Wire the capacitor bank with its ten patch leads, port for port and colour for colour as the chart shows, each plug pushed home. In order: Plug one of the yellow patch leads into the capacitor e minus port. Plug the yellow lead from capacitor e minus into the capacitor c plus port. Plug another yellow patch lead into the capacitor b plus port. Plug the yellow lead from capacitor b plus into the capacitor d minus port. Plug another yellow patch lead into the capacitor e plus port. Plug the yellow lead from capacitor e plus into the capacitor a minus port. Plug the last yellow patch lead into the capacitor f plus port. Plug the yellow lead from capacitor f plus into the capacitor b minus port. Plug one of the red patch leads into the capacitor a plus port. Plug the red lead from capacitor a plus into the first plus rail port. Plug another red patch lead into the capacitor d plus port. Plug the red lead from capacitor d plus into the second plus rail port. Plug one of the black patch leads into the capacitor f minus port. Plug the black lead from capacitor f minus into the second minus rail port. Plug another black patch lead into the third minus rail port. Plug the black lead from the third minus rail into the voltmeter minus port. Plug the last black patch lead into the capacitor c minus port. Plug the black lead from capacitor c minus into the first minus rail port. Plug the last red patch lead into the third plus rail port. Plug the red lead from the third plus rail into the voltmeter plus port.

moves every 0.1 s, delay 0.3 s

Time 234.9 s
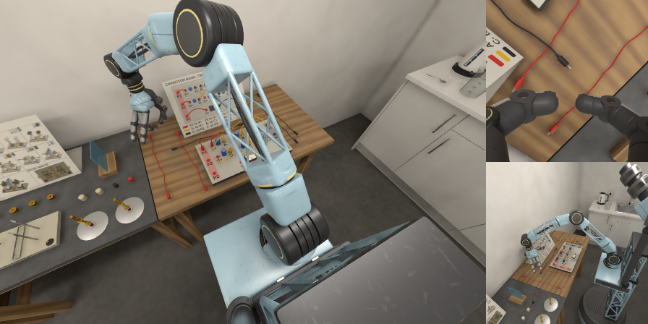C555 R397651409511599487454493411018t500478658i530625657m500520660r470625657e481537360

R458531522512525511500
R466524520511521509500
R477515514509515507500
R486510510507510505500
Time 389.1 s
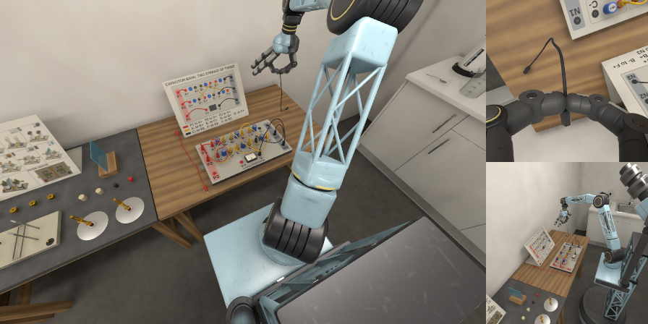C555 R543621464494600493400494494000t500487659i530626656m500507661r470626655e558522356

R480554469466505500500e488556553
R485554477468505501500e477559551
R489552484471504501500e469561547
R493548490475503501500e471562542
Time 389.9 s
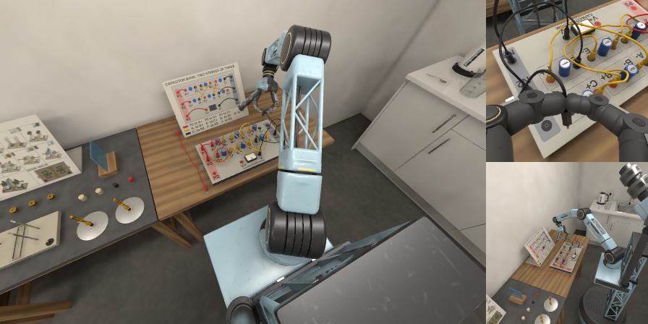C556 R528661439488561422401498514000t500487658i530626656m500507661r470626655e544559390

R500502500499500500500
hold
hold
hold
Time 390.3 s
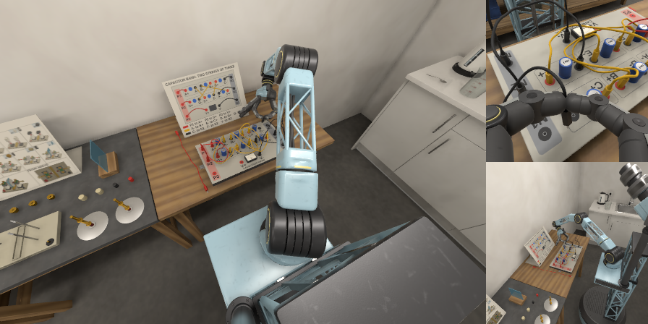C555 R528668438487551415401499515000t500487658i530626656m500507661r470626655e542574397

R500500499
hold
hold
hold
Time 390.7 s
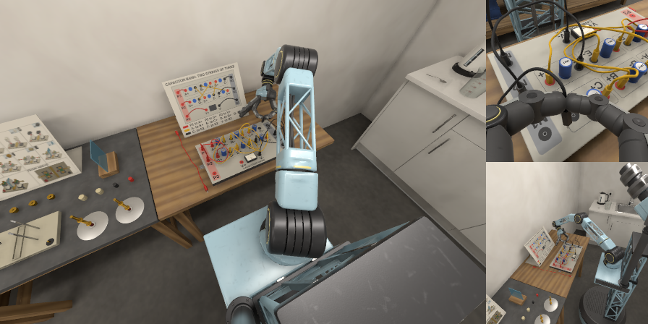C555 R528668438487551415401500515000t500487658i530626656m500507661r470626655e542574397

R497499496
R494499491
R492500488
R493502489
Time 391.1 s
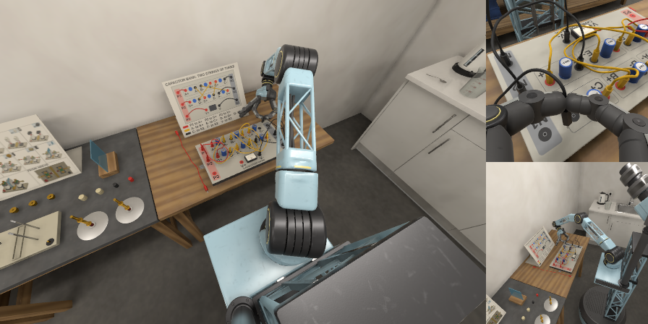C556 R528668437487551415401500515000t500487658i530626656m500507661r470626655e542573396

R495506492
R498508496
R499505498
hold
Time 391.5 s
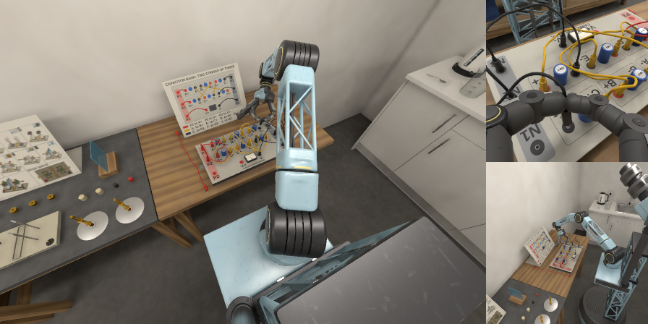C555 R525669433487551415401500515000t500487658i530626656m500507661r470626655e541570395

R500500500
hold
hold
hold
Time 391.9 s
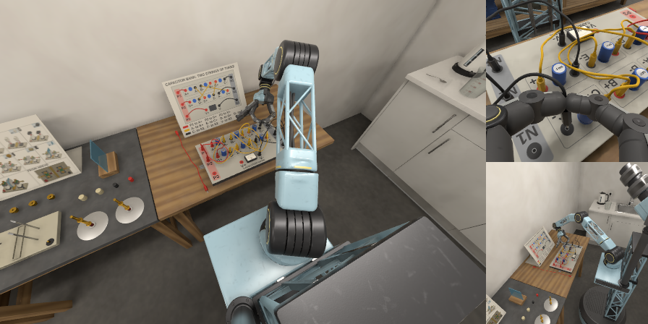C555 R524670433487551415401500515000t500487658i530626656m500507661r470626655e541570396

R500502499
R500505498
R499507498
R499507499
R499507499
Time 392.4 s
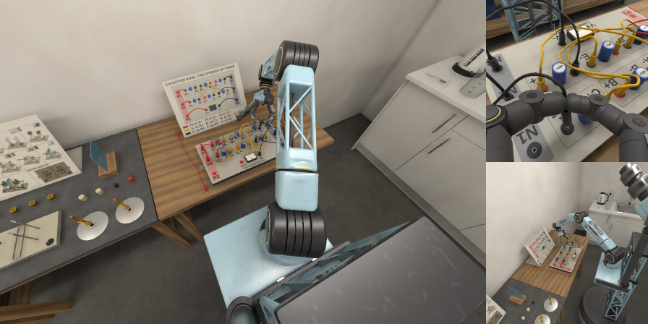C555 R525671433487551415401500515000t500487658i530626656m500507661r470626655e541570396

R500507499
R500504502500500501500
R500503506500500503500
R500503508501500504500
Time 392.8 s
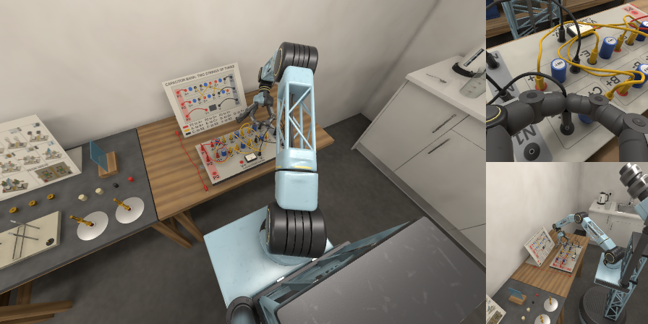C555 R524674432487551415401500515000t500487658i530626656m500507661r470626655e541572396

R499505508501500503500
R498506508500500503500
R498509508500500503500
R500511506
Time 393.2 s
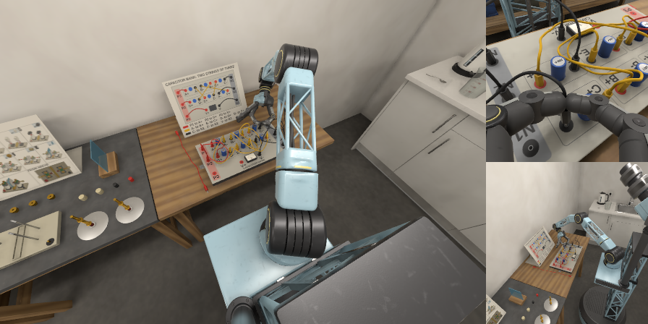C555 R524674434485551415401496515000t500487658i530626656m500507661r470626655e542574397

R500512503
R500511499
R500508497
R501508498
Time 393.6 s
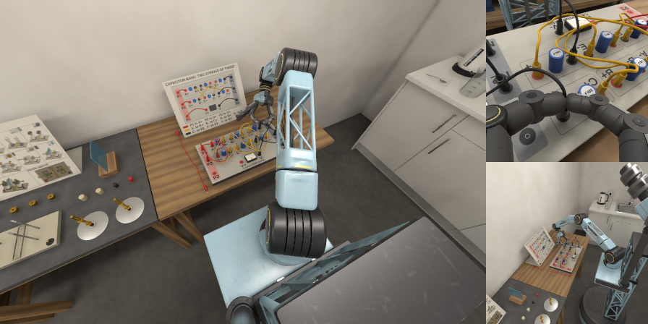C555 R524675437484551416401493515000t500487658i530626656m500507661r470626655e542577398

R502507500
R500507501
R498507501
hold
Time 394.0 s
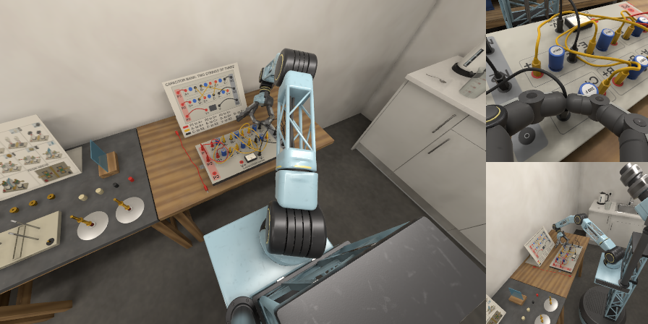C555 R524676437484551416401493515000t500487658i530626656m500508660r470626655e543577398

R500507500
hold
hold
R501505501t500498500i500499501m500505500r500499501
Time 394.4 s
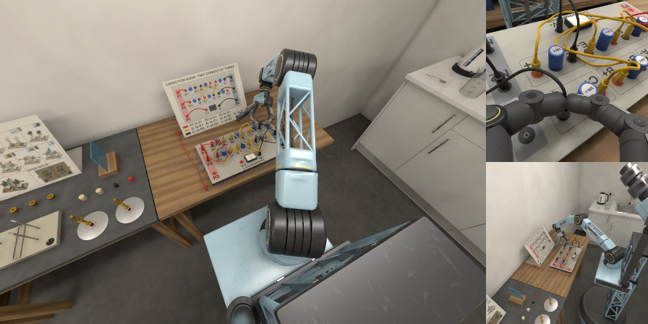C555 R524676437484551416401493515000t500487658i530626656m500508660r470626655e543577399

R502503501t500494500m500510500
R502501501t500489500m500515500
R502497500t500491500m500514500r500499501
R501494501t500495500m500505500
R501494503t500499500m500499500
R502492510t500501500
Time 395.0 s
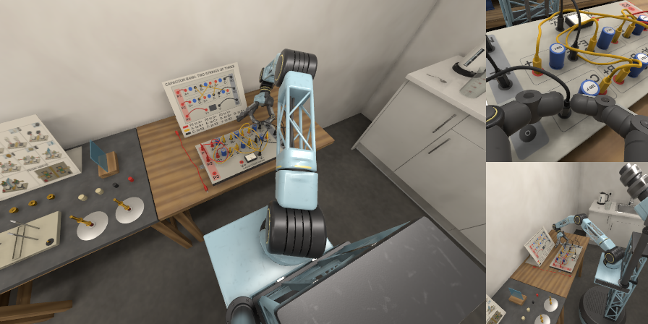C556 R524677437484551416401493515011t500482658i530625656m500516660r470625656e543578398

R503488516
R504484520503501497500
R504481520508501493500m500499500
R503478516514500488500
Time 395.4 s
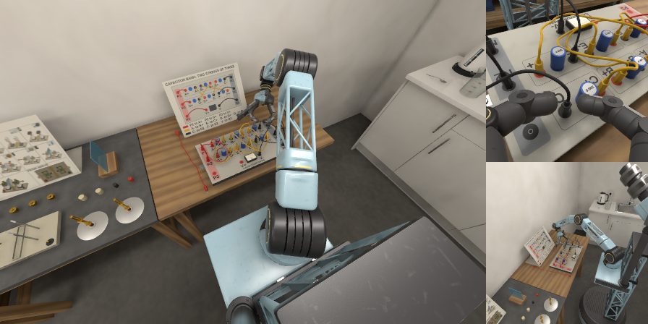C555 R525673440484551416401493515019t500478658i530625656m500520660r470625657e543579399

R501478512519499483500
R500478508523497480500e485441473
R500477506525496478500e491439468
R501476507526494477500e485441465
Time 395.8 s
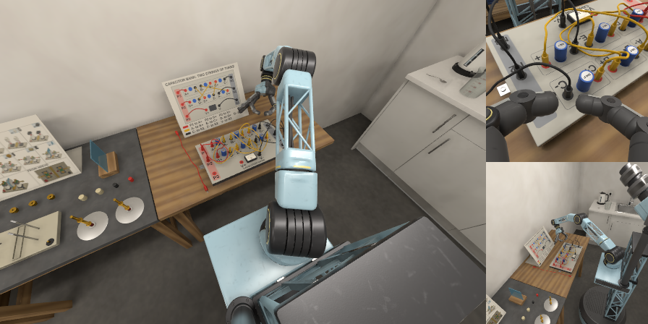C555 R527667447488561422401500515018t500478658i530625656m500520660r470625657e540574397

R500474508526491477500
R498472507524490479500
R499469505521490483500
R501465504516492490500
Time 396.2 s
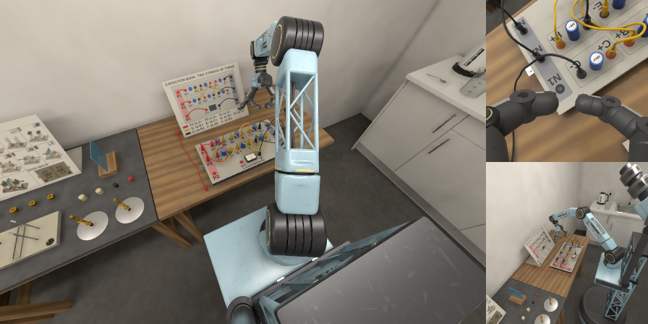C555 R528658451514583446405526515018t500478658i530625657m500519660r470625657e534550385

R501462502510495496500
R503463503505497503500
R507467504503499507500
R515480509503500512500
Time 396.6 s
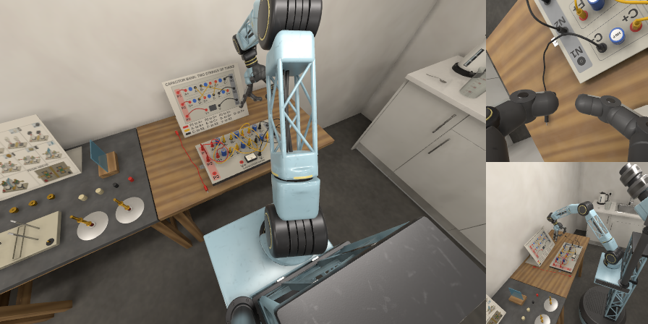C555 R529646454540588475411544513018t500478658i530625657m500519660r470625657e524532370

R523495515504501515500
R534513522507501518500
R540525526510502520500e540503502
R543538526513503519500e538507504
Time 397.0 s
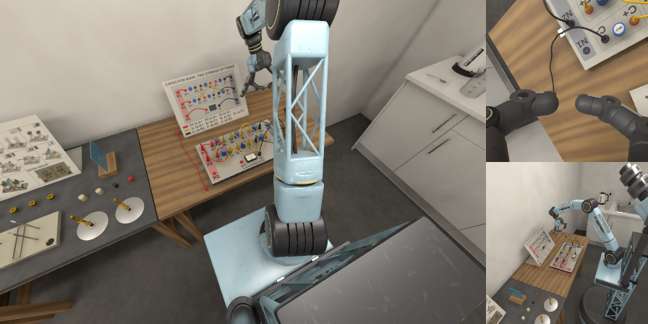C555 R531633456532593482407535514018t500478658i530625657m500519660r470625657e529525363

R541549526515505516500e537511506
R538557525516506511500
R536558525515506506500
R531554523513506502500
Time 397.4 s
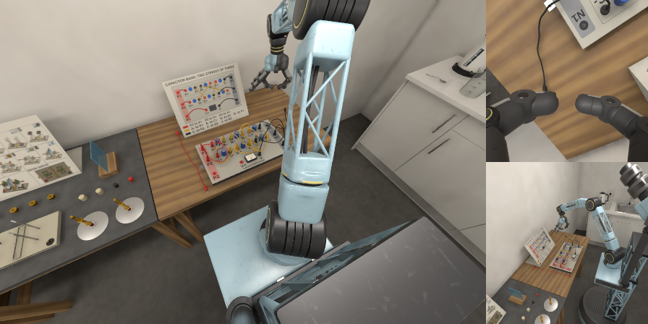C555 R548644467504600496402505521018t500478658i530625657m500519660r470625657e547528365

R528545521510505500500
R523532517508504499500
R517520513505503499500
R509511507
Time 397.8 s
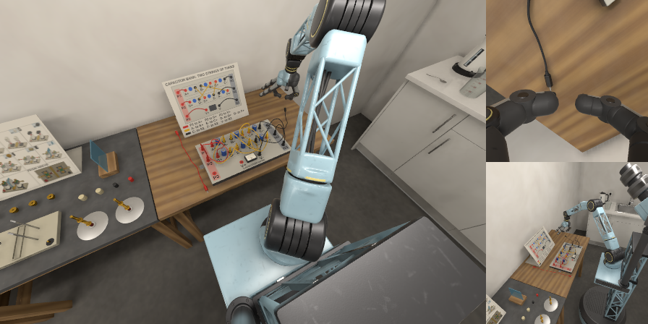C555 R560664477497599512404494528018t500478658i530625657m500519660r470625657e555534370

hold
R501501500501500500500
hold
hold
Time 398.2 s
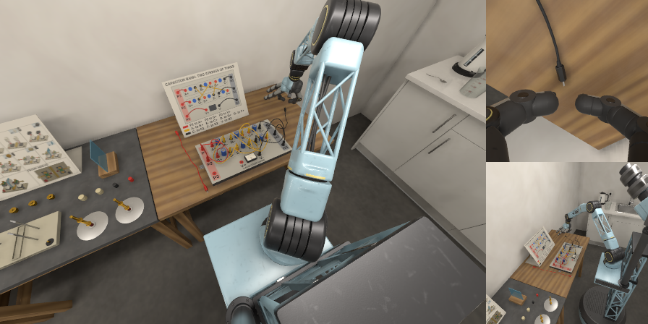C556 R567674482499598519405493532018t500478658i530625657m500519660r470625657e558540374

R499505497501498500500
R499511494501496500500
R500520489501493499500
R500528486500490499500
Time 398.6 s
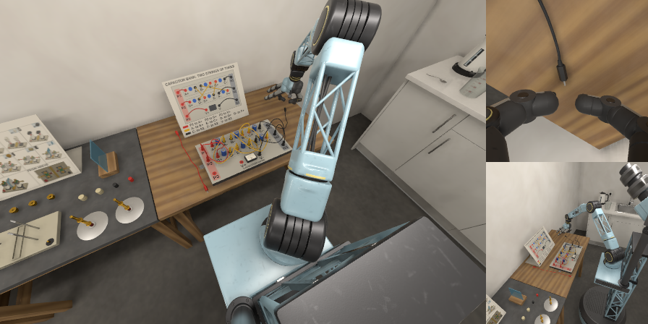C555 R568674483499598520405492531018t500478658i530625657m500519660r470625657e559540374

R500530487500492500500
R500528494501496500500
R500522498
R499515499500499500500
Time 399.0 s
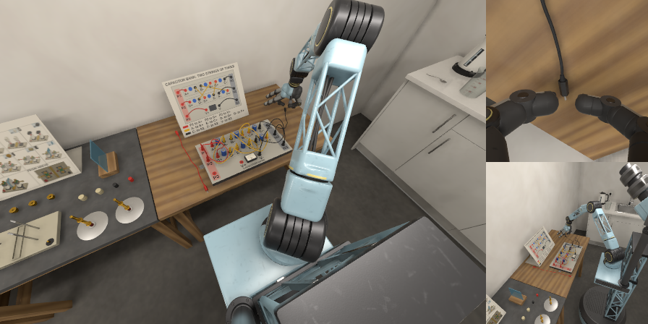C555 R568683478497598520402493521018t500478658i530625657m500519660r470625657e563542375

R500507500
hold
hold
Rt500498502
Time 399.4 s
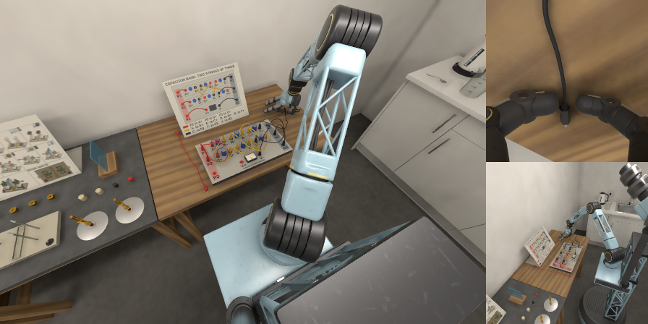C556 R567691477497598521402493518017t500479657i530625657m500519660r470625657e564545377

Rt500502501m500496500
Rt500503501
Rm500496500
Rt500503501m500496500
Rt500503501m500496500
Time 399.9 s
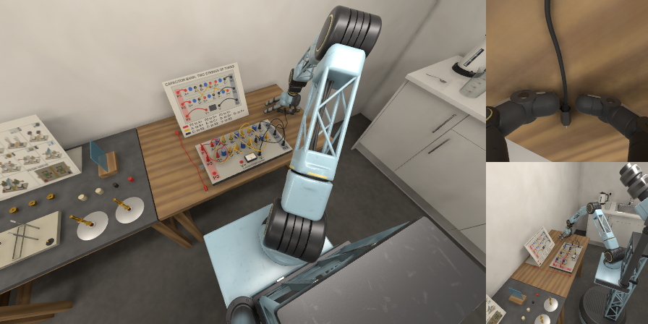C555 R568691477497598521402493518015t500480657i530625657m500518660r470625657e563546377

Rm500496500
Rt500503501m500496500
Rt500503501m500496500
Rt500503501m500496500
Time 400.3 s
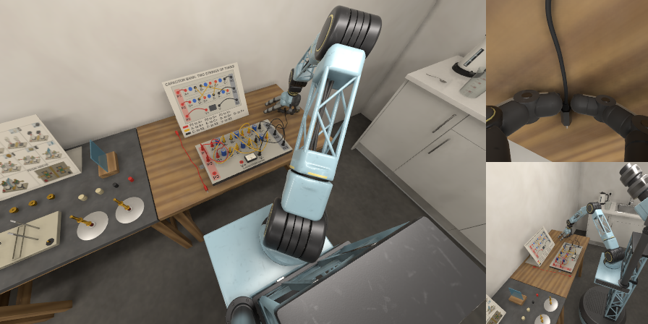C555 R568691477497598521402493518007t500483657i530625657m500514660r470625657e564546377

Rt500503501m500496500
Rt500503501m500495500
Rt500498501
Rt500502499i500499501m500494497r500499501
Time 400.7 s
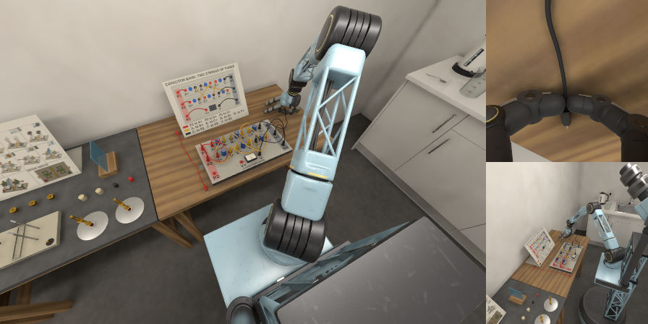C555 R568691477497598521402493518000t500486657i530625657m500509660r470625657e564546377

Rt500509495i500495504m500485490r500493506
Rt500515492i500492507m500478484
Rt500515491i500492507m500476483r500492506
R499498500t500515491i500492506r500492506
